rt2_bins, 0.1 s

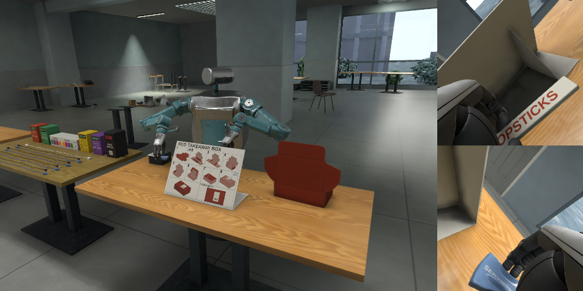R 542 -201 900, 0 -1 -100, 100 5 0, 34, tips 15 21 124, 21 70 125, 4 70 125. L 457 194 917, -1 0 -100, -94 34 1, 10, tips 17 -29 107, 18 -63 108, 6 -45 62. Base. Camera 1954 684 1451, -90 -33 -29, -33 94 -3

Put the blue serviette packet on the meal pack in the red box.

0 111 129 132 130 129 142 170 128 128 128 128 128 128 128 128 128 128 128 128 128 128 128 255 128 128 128 128 128 128 128 128 128 128 128 128
